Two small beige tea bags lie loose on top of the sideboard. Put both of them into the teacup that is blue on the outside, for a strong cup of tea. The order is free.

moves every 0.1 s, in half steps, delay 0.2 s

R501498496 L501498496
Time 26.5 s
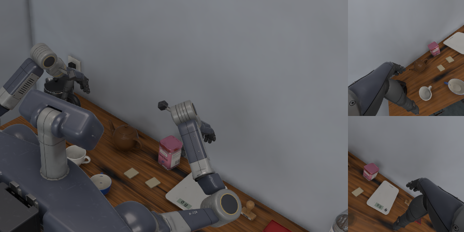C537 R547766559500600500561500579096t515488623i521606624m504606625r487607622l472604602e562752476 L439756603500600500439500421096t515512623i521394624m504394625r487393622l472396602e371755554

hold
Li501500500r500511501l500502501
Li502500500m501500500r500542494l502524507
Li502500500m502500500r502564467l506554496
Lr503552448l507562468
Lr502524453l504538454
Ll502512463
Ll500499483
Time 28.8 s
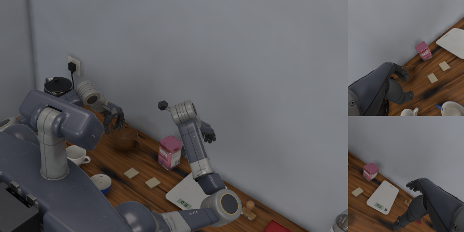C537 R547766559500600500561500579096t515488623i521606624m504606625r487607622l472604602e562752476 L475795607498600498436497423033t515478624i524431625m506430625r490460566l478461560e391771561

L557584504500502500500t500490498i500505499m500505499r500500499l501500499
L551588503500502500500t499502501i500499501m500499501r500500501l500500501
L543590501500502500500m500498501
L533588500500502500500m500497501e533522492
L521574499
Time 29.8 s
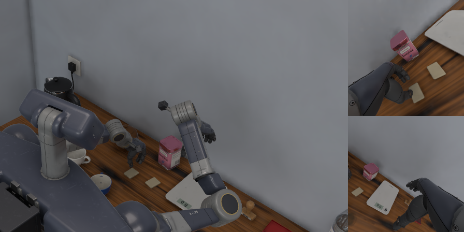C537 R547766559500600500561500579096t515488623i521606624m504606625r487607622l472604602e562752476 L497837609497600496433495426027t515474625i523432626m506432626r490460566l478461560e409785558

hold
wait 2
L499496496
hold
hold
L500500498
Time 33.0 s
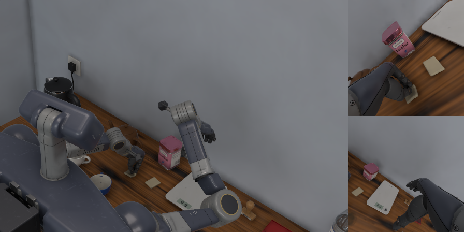C537 R547766559500600500561500579096t515488623i521606624m504606625r487607622l472604602e562752476 L497846608496600496433495426000t514467625i523456624m506452624r490460564l479461557e411788556

L483410479505500497500m500503499r500500497l500500498e469482507
L471408468505500495500r500500497l500500498e457488499
L455422451505500495500l500500498e446498486
L442440438503500495500r500499497l500499498e437510471
L434462427503500497500l500499498e433522454
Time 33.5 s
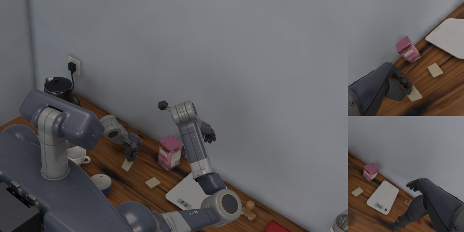C537 R547766559500600500561500579096t515488623i521606624m504606625r487607622l472604602e562752476 L492825604499600500433499426000t513466625i522456623m506453624r490460559l479460554e403784557

L429482422503500497500e433530439
L433494425505500497500r500499499l500499499e435530432
L439498433503500497500
L453500449502502499500r499498499
L468502463
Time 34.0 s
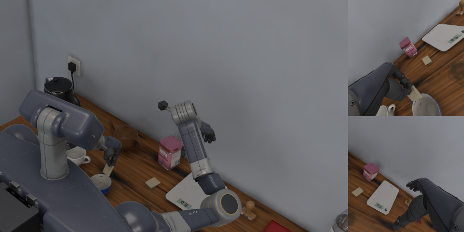C537 R547766559500600500561500579096t515488623i521606624m504606625r487607622l472604602e562752476 L474818585504600505433506426000t513466625i522456623m506453624r490459557l478459551e384790543

L485502480500500500500
L496500493
hold
hold
hold
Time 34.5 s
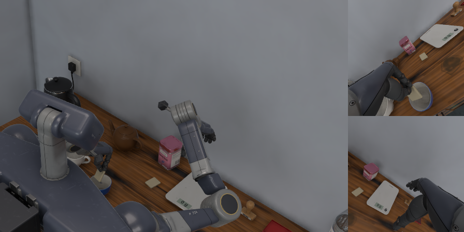C537 R547766559500600500561500579096t515488623i521606624m504606625r487607622l472604602e562752476 L468818579505600506433507426000t513466625i522456623m506453624r490457556l478458551e377794533

R499498496
L499500498
L499502498
hold
hold
hold
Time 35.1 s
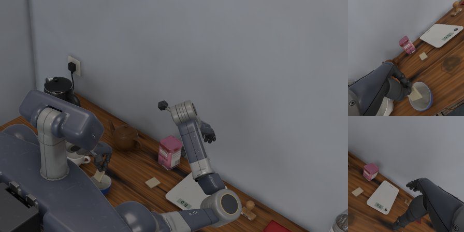C537 R547766559500600500561500579096t515488623i521606624m504606625r487607622l472604602e562752476 L468818579505600506433507426000t513466625i522456623m506453624r490457556l478458551e377793533

L499514498
L499532498
L499542496
L498544493
L496542493
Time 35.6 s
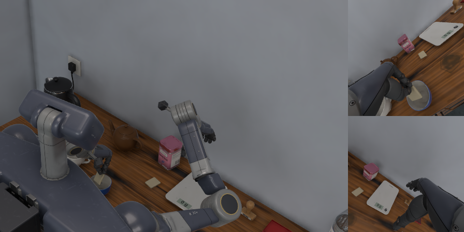C537 R547766559500600500561500579096t515488623i521606624m504606625r487607622l472604602e562752476 L468823579504600505433507426000t513466625i522456623m506453624r490457556l478458551e377795530

L496534493e494504484
L496522493
L497512495
L499506498t503490497i501498500m500499499r500501502l500500501
Lt502497499i502487503m500491501r500501504l501502505
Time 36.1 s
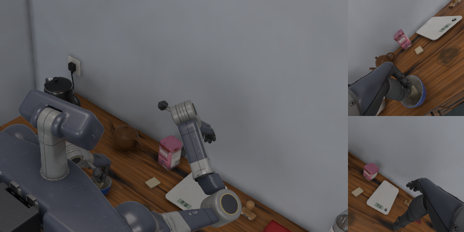C537 R547766559500600500561500579096t515488623i521606624m504606625r487607622l472604602e562752476 L467832577504600505433507426000t513466625i522456623m506453624r490457556l478458551e376797525

Lt502501500i502484502m500487501r501503507
Li501484502m500487501r500502508l501502506
Li501488501m500493501r500501505
Lt500502500i500495499r500499503l500501503
Li500500499r500500501l500500502
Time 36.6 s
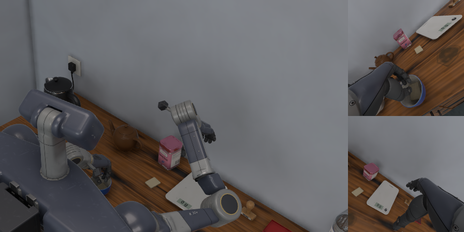C537 R547766559500600500561500579096t515488623i521606624m504606625r487607622l472604602e562752476 L467833578504600505433507426012t515466624i524441626m506439625r490460564l479461557e376797524

Lr500500501
hold
hold
L502476499
L512454501t500505500i500495500m500496500
L544458513498502501500t500507500i500493500m500493500
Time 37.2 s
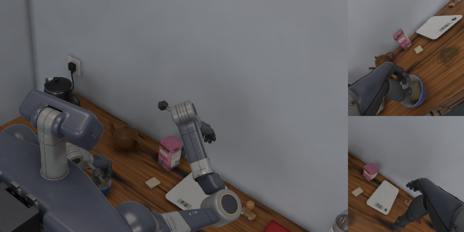C537 R547766559500600500561500579096t515488623i521606624m504606625r487607622l472604602e562752476 L467832578504600505433507426014t515468624i524439625m506438625r490460566l478461560e376797524

L576472528495504503500e567486594
L595486533495506505500e581476601
L603494535497506505500e589472589
L603498535497504503500e592468575
L603500535498504501500e595466566
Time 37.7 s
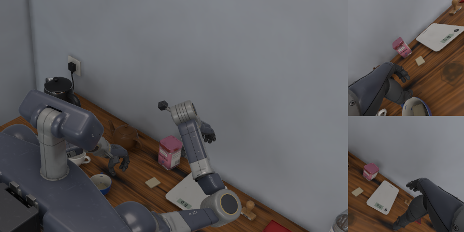C537 R547766559500600500561500579096t515488623i521606624m504606625r487607622l472604602e562752476 L484824584501600502430502428028t515474624i524432625m506432625r490460566l478461560e389794542

L603500535498506501500e598464554
L599506534497506503500e599464540
L587530531497504503500e589474523
L568552524500504502500e574486509
L538554514500504502500
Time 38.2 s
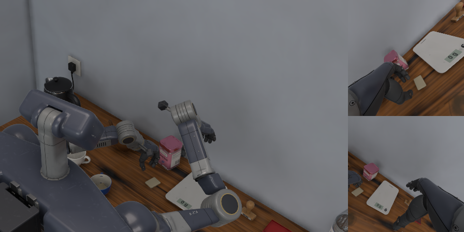C537 R547766559500600500561500579096t515488623i521606624m504606625r487607622l472604602e562752476 L512826594498600497427497432028t515475624i524432625m506431626r490460566l478461560e415784559

L511546505
L498528500
hold
hold
hold
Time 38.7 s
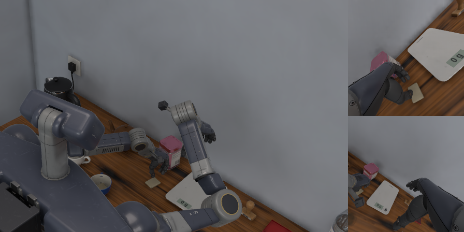C537 R547766559500600500561500579096t515488623i521606624m504606625r487607622l472604602e562752476 L520837596496600496426495433028t515475624i524432625m506431626r490460566l478461560e426783559

L500518502
L500534502
L500536500
L499532498
L499526498
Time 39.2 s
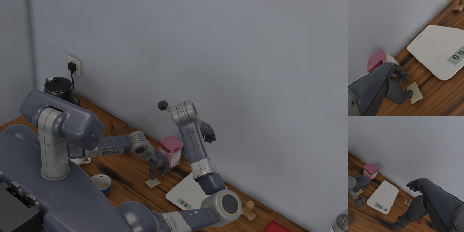C537 R547766559500600500561500579096t515488623i521606624m504606625r487607622l472604602e562752476 L520842597496600496426495433028t515475624i524432625m506431626r490460566l478461560e427785558

L499518498t500496500i500504500m500505500
L499512498i500505500
L499508498t500496500i500505500m500505500
L499506498t500496500i500505500m500505500
Lt500496500i500505500m500505500
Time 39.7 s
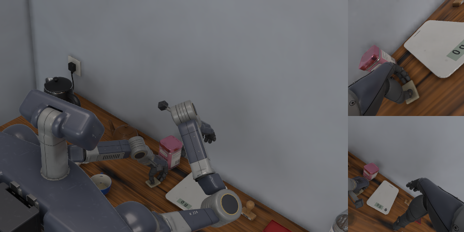C537 R547766559500600500561500579096t515488623i521606624m504606625r487607622l472604602e562752476 L520847597496600497426495433022t515473624i524435625m506436626r490460566l478461560e428787557

L499506498500500502500t500495500i500505500m500506500
Lt500495500i500506500m500506500
Lt500494500i500506500m500506500
Lt501498499i499507499m500506499
Li499507499m500507499
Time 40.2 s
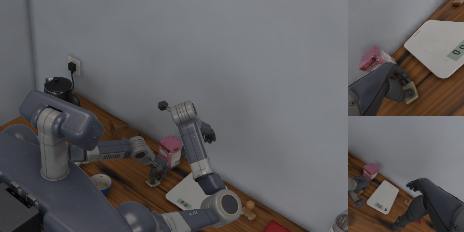C537 R547766559500600500561500579096t515488623i521606624m504606625r487607622l472604602e562752476 L520847597496600497426495433014t514471625i524442626m506443626r490460566l478461560e428787557

Li499507499m500507499
hold
L497506497t500498500i500506499m500505499
Lt501495499i500502499m500502498
Lt501490498i499504499m499504498r500500498l501500498
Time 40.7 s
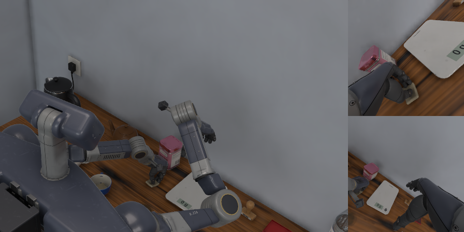C537 R547766559500600500561500579096t515488623i521606624m504606625r487607622l472604602e562752476 L520847597496600497426495433008t515472624i524449626m506450626r490460566l478461560e428787557

Lt501485497i498506498m499506497r500500497l501500497
hold
L499502498t501486496m500506497r500500497l501500497
L499490498i499504498r500500497
L497474497t501487497m499506498l501500498
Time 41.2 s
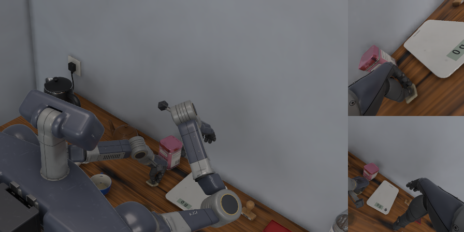C537 R547766559500600500561500579096t515488623i521606624m504606625r487607622l472604602e562752476 L520847597496600497426494433000t515468624i523453625m506452625r490460563l479461557e428787557

L495448497500500498500t501488497r500500497l500500498e488484514
L491424496l500500498e483476518
L474410489503500497500r500499497l500500498e469480517
L455408482503500497500i498504499l500499498
L434424475503500497500r500499498
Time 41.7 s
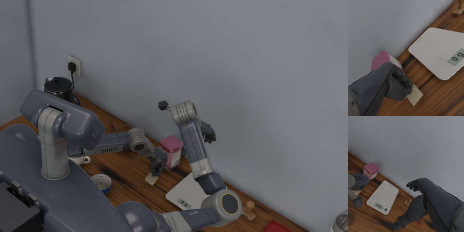C537 R547766559500600500561500579096t515488623i521606624m504606625r487607622l472604602e562752476 L519834596497600497426496433000t515465624i524453624m505454625r490460559l479461554e425784559

L417446468503500497500
L406468464503500497500i499505498r499499499l500499499e412520473
L400482462503500497500t501489496e407524460
L396494461503500497500r500499499l500499499e409530444
L398500462503502497500t500488496r500499499e412530432
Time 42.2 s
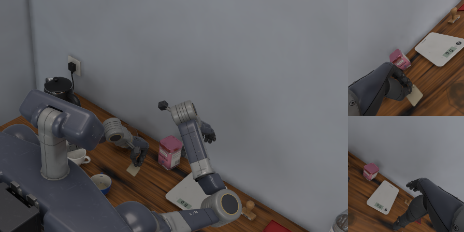C537 R547766559500600500561500579096t515488623i521606624m504606625r487607622l472604602e562752476 L498818589501600501426502433000t516465624i523454624m505454625r490459557l478459552e405786557

L406500464503502497500e422526426
L416500466502500499500r500499499e433518429
L435500473
L455500480500500500500
L478500490
